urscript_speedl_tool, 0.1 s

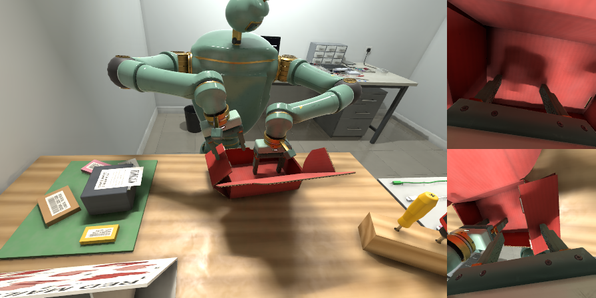R 40 378 508, 32 95 7, -92 33 -20, 75. L 183 483 543, 0 100 -1, -99 0 -15, 79. Base. Camera 498, 3 59 81, 100 -5 0

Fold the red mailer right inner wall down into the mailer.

speedl(in_tool([-0.003, -0.047, 0.062, 0.11, -0.05, 0.01]), a=5) # right
rq_move(94) # right
speedl(in_tool([0.000, 0.000, 0.000, 0.00, 0.00, 0.00]), a=5) # left
rq_move(69) # left
set_base([0.000, 0.000, 0.00])
